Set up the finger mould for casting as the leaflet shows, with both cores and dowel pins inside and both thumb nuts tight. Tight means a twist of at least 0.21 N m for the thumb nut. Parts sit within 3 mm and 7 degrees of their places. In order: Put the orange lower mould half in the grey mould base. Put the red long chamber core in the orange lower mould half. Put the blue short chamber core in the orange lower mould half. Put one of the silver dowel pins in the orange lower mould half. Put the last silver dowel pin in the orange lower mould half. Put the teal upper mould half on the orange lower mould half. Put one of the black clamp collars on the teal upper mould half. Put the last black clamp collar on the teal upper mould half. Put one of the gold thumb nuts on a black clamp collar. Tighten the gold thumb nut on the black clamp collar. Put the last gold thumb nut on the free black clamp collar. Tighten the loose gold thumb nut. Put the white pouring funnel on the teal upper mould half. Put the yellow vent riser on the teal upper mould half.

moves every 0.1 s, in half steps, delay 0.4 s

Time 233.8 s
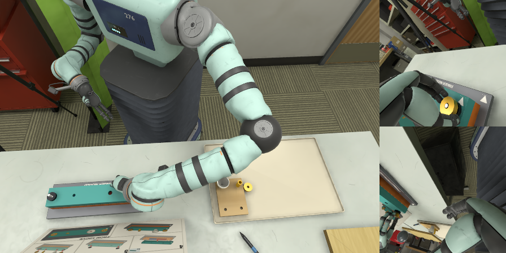C560 R426665363556475421542591501081t513490603i518589604m503590605e396672469 L457677300499600500593501462028t513481605i517440605m503441605e541613317

Lt500493498i500504499m500501499
Lt500493499m500501500
Lt500492498i500504499m500502499
L499496502498508499500t500490498i499505499
L499496502499546497500t500489497
L499498502501588498500t500488497i499507498m500504499
L497498501500606500500t500487497i500508498m501505499e416514474
L497496503500610500500t500486496i500509498
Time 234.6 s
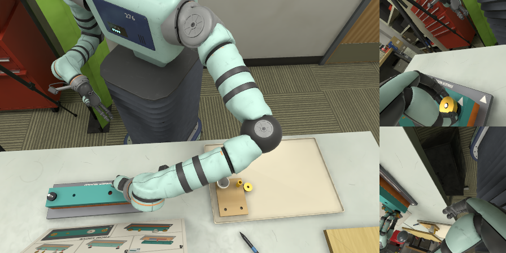C560 R426665363556476421542591501081t513490603i518589604m503590605e396672469 L457677300499600500592500460023t513478604i518442605m503443605e541613316

L499496504500610500500t500485496i500510498m501505499
L499496504498610499500i500508498
L499496504499610497500t499486496i500507498m500504499
L499496504499610497500t499488497i500506499m500503499
L499496504498610499500t498489497i500504499
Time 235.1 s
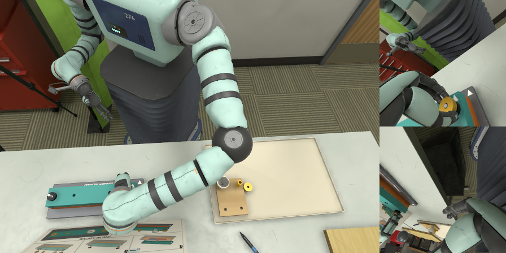C560 R426665363556476421542591501081t513490603i518589604m503590605e396672469 L457677300499600500521501402022t514478604i518444605m504444605e521616311

L499496504498604499500t498493498i500503499m500502499
L499496504499566497500t498497500i500501500m500501500
Lt498501500i500500499m500499500
Lt497501500i500499500m500498500
Lt497501500i500498500m500498500
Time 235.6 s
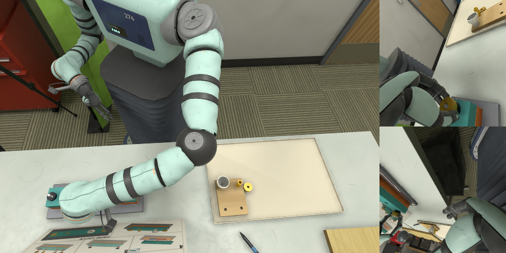C560 R426665363556475421542591501081t513490603i518589604m503590605e396672469 L457677300499600500428499431022t516478604i518443605m503444605e504615310

Lt498501499i500498500m500497500
Lt499504499i500495500m500495500
Lt498505499m500495500
Lt499504500
Lt499502501
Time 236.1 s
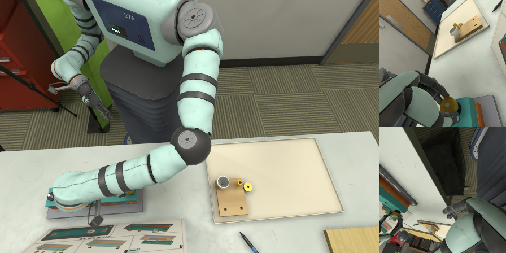C560 R426665363556475421542591501081t513490603i518589604m503590605e396672469 L457677300500600500421500438027t515481605i518441605m503442605e502615310

Lt499500501
hold
L501496503500494500500
L501496503500454500500
L501498503500412500500
L501498503499394502500
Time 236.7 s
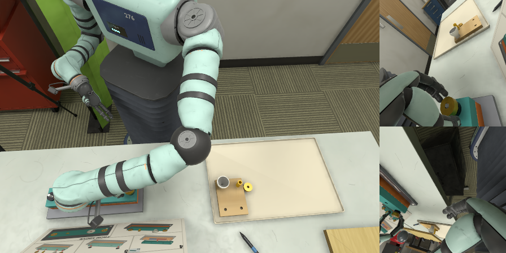C560 R426665363556475421542591501081t513490603i518589604m503590605e396672469 L457677300500600500421500438036t513485605i518437605m503437605e502615310

L502498501499392502500
L502496501501390503500
L501496503501390503500e583502511
L501496503500390500500
L499496502499390502500
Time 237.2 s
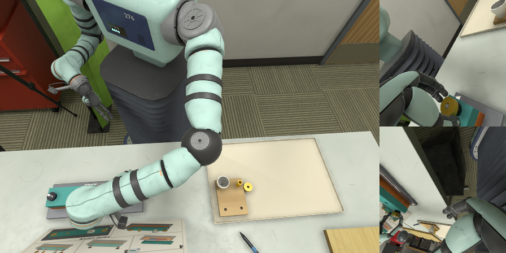C560 R426665363556475421542591501081t513490603i518589604m503590605e396672469 L457677300500600499485499401036t513485605i518437605m503437605e512616310

L499498502501390503500
L501498503501398503500e573480523
L499496502501436504500
hold
hold
